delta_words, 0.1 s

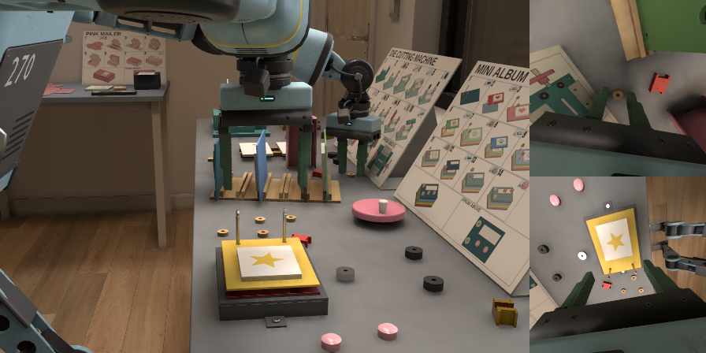R 1 204 707, 1 100 0, -99 1 -12, 87. L 193 329 1217, 0 100 0, -81 0 59, 34. Base. Camera 348, 0 27 96, 100 0 0

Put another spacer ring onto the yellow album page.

R right 0 L down 4 tipaway 1 B500500500
